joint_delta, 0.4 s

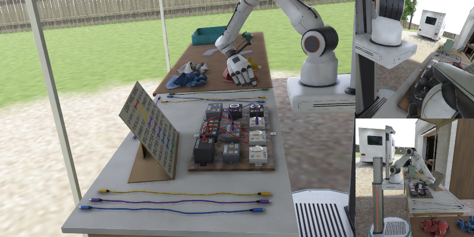R joints 38 38 103 -131 -108 75, 335 -185 107, -41 9 -91, -16 97 17, 11, tips 24 44 154, 25 90 157, 9 62 105, -14 57 94, -31 55 85. Torso joints 586. Base. Camera 318 1668 687, 21 -91 -36, -98 -18 -11

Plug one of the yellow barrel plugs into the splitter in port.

R572578362464456578500t500500500i500500500m500499500r500500500l501500500 B500500500
